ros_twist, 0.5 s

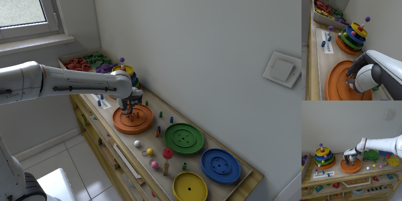R 548 196 60, 1 0 -100, 71 71 1, 4, tips 21 53 177, 34 77 178, 8 78 178, -15 61 79, -31 59 72. Base. Camera 215 -412 663, 49 62 -61, 79 -61 2

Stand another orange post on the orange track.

twist: {linear: {x: 0.001, y: 0.002, z: 0.016}, angular: {x: 0.00, y: 0.00, z: 0.00}}
gripper: {position: 0.007}
thumb: {thumb_x: -0.002, thumb_y: -0.038, thumb_z: 0.011}
index: {index_x: 0.003, index_y: 0.018, index_z: 0.006}
middle: {middle_x: 0.000, middle_y: 0.018, middle_z: 0.007}
ring: {ring_x: 0.000, ring_y: 0.000, ring_z: 0.000}
little: {little_x: 0.000, little_y: 0.000, little_z: 0.000}
cmd_vel: {linear: {x: 0.000, y: 0.000}, angular: {z: 0.000}}
